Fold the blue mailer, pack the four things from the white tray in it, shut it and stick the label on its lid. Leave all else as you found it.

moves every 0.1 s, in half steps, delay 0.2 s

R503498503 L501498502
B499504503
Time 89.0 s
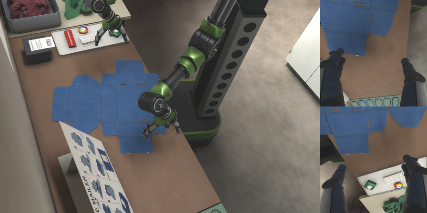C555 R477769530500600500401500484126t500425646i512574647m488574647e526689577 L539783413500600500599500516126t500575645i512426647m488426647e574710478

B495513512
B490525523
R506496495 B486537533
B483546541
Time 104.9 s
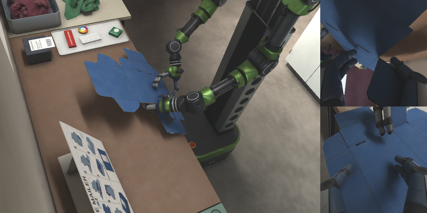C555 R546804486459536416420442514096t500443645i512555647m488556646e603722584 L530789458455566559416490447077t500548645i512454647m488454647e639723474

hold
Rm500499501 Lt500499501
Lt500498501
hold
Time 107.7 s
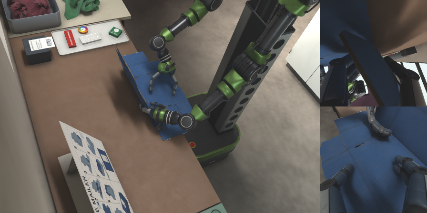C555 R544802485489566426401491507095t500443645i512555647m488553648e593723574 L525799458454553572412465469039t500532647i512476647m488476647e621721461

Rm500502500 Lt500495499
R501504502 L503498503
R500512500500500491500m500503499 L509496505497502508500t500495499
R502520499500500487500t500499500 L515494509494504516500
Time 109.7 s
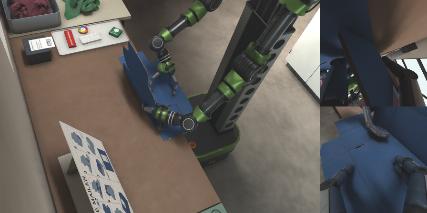C555 R544802485491566425400493507095t500443645i512555647m488555647e591723573 L527799458451550571414458471032t500526646i512478646m488476647e620720460

L509498505500496500500
Rm500507501 L511502504t500494498i500493501
L508510503501496502500
L505518502t500495498
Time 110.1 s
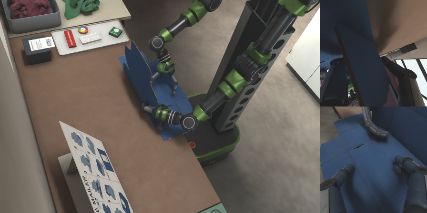C555 R544802485490566425400493507095t500443645i512555647m488554646e592723573 L527799458451551570414458470032t500524646i512474648m488476647e622721462

Rm500507501 L505522502i500495500
Lt500495498
L503520501497500499500t500495498
Rm500506500
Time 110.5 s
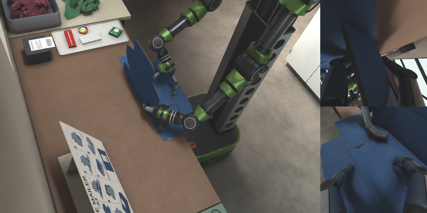C555 R544802485491566425400493507096t500443645i512556647m488556647e591723573 L528799459449550570415458469032t500525646i512477646m488476647e622721462

Rm500506500 Li500492502
Li500491502
R501518502502500490500t500504500i500496500m500500501
R523506507500500500500t500505500i500495500m500491500
R549492515495500513500t500505500i500495500 Li500490502
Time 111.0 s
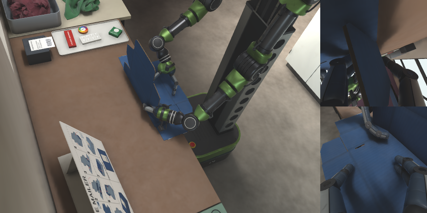C555 R544802485491566425400493506096t500443645i512555647m488556647e591723573 L528799459450550570415458469032t500526645i512477646m488476647e622721462

R577474524492498526500t500505500i500495500m500490500 Li500490503
R589460527487498539500t500504500i500495500m500495500
R587464533485496549500t500506500i500496500m500497500
R580478536481496555500t500516499i500488500m500489500 Li500490503
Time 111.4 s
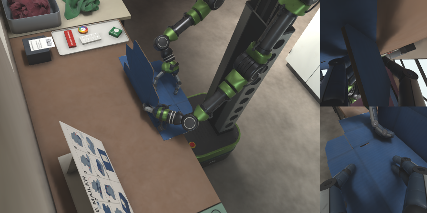C555 R552800487485563423401484506082t500450645i512549647m488548647e603723583 L528799459450550571414459468033t500525645i512476646m488476647e623721462

R566496544477494561500t500501500i500499500m500499500 Lt500494499
R554510550473492567500t500496500m500502500 Li500490503
R540518548475488571500
R527526536480486571500 Li500489503
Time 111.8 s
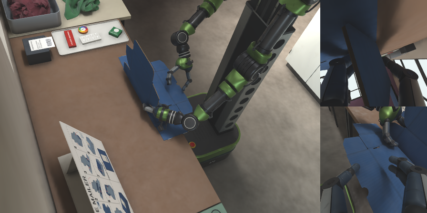C555 R563797492472550418409459507065t500460645i512542647m488542647e612719595 L528799459450550571415459468033t500526645i512476646m488476647e622721462

R516530510484484571500
R508536490490484569500 Li500489504
R499530478494486553500
R487520475497490537500
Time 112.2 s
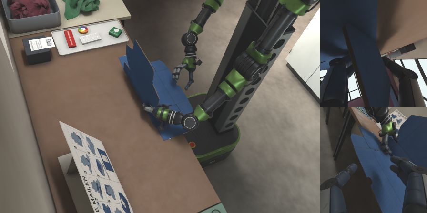C555 R569799498463525411431428508077t500453645i512546647m488546647e614717603 L528799459450550570415459468033t500525645i512476646m488476647e622721462

R470504474 Lt500495499
R456490472 Li500488503
R461466476504500498500
R470444483508502494500
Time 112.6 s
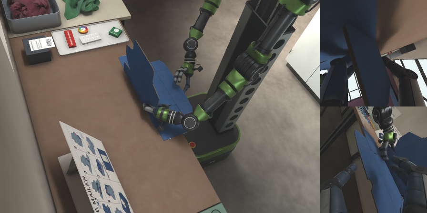C555 R567802495464513408450413507077t500453645i512546647m488546647e609719600 L528799459450550570414459468033t500526645i512477647m488476647e622721462

R479428488514502492500
R479422488516504491500 Li500487503
R468424482515504493500t500503500
R456434476515504493500t500506500 Lt500494499
